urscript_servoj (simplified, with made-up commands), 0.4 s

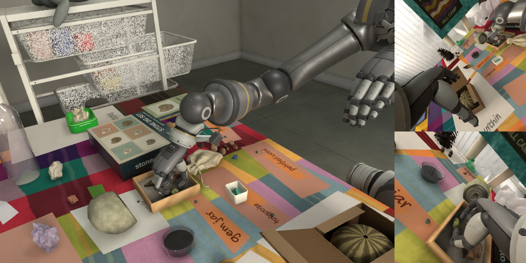R joints 90 28 -34 68 38 -65 9, 877 -240 18, 0 0 -100, 99 14 0, 12, tips 14 21 91, 15 54 92, 5 37 58, -8 35 51, -18 34 47. L joints 143 32 -85 132 69 -98 98, 597 24 234, 0 0 -100, -100 0 0, 81, tips 13 10 103, 18 -89 104, 3 -90 105, -11 -90 102, -24 -88 86. Torso joints 85. Camera 1080 311 475, -40 -79 -47, -86 50 -9
right: servoj([1.5650, 0.4846, -0.5993, 1.1860, 0.6609, -1.1403, 0.1644])
right: rq_move(217)
right: set_thumb([0.014, 0.021, 0.091])
right: set_index([0.015, 0.054, 0.092])
right: set_middle([0.005, 0.037, 0.058])
right: set_ring([-0.008, 0.035, 0.051])
right: set_little([-0.018, 0.034, 0.047])
left: servoj([2.4875, 0.5498, -1.4882, 2.3053, 1.1979, -1.7043, 1.7149])
left: rq_move(0)
left: set_thumb([0.013, 0.010, 0.103])
left: set_index([0.018, -0.089, 0.104])
left: set_middle([0.003, -0.090, 0.105])
left: set_ring([-0.011, -0.090, 0.102])
left: set_little([-0.024, -0.088, 0.086])
set_torso([0.085])

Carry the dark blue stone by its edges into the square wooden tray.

right: servoj([1.5802, 0.5307, -0.6011, 1.3302, 0.6096, -1.2690, 0.3507])
right: rq_move(201)
right: set_thumb([0.014, 0.019, 0.090])
right: set_index([0.014, 0.060, 0.092])
right: set_middle([0.005, 0.037, 0.062])
right: set_ring([-0.008, 0.034, 0.054])
right: set_little([-0.018, 0.033, 0.049])
